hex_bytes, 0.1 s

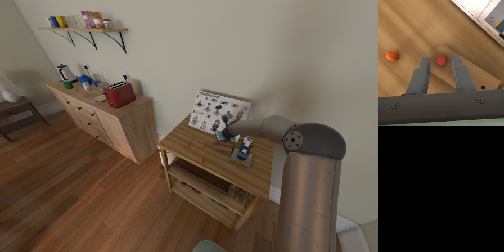R 202 599 606, -16 85 51, 95 0 30, 30. Base. Camera 1486, 0 63 78, 100 0 0

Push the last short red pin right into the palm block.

7DD80087D800800800BAD800800800
